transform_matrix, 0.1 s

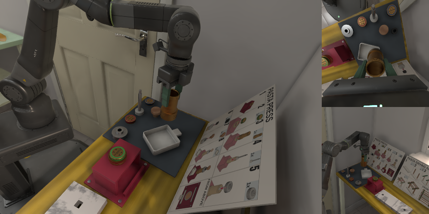R 426 -476 175, 0 1 -100, 99 16 0, 47. Base. Camera 88 -800 515, 53 57 -63, 79 -61 11
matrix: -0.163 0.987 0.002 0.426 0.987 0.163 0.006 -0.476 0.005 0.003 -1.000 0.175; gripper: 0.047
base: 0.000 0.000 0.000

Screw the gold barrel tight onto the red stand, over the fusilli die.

matrix: -0.165 0.986 0.000 0.375 0.986 0.165 0.005 -0.487 0.005 0.001 -1.000 0.197; gripper: 0.037
